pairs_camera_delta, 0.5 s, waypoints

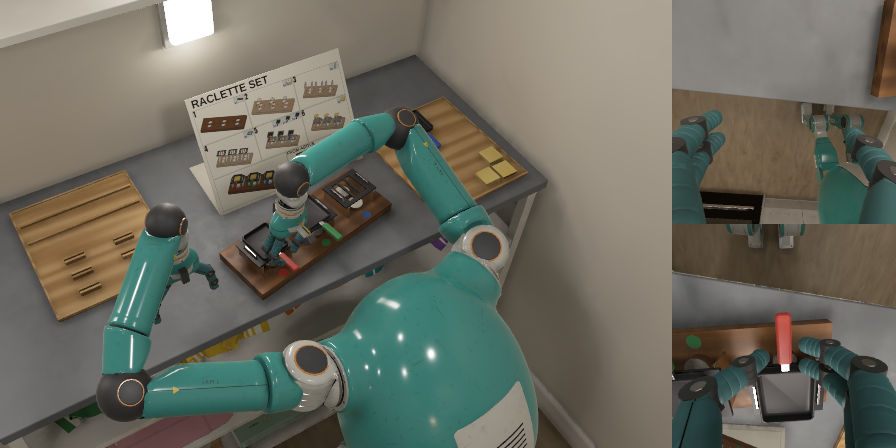R -110 63 1671, -10 64 76, -73 48 -49, 27, tips 0 -23 145, 12 22 147, -12 22 147. L -306 150 1513, -2 65 76, 82 -42 38, 115, tips 0 67 145, 12 -66 146, -12 -65 146. Base. Camera 1431, 4 -65 -76

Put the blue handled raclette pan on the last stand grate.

R: position x=+64 y=-78 z=+35 rotation rx=+0.1 ry=+1.4 rz=+0.5 thumb thumb_x=+0 thumb_y=+0 thumb_z=-1 index index_x=+0 index_y=-1 index_z=+0 middle middle_x=+0 middle_y=+0 middle_z=+0 | L: position x=+0 y=+0 z=+0 grip=+1 thumb thumb_x=+0 thumb_y=+0 thumb_z=+0 index index_x=+0 index_y=+0 index_z=+0 middle middle_x=+0 middle_y=+0 middle_z=+0 | base forward=+0 left=+0 turn_left=+0.0
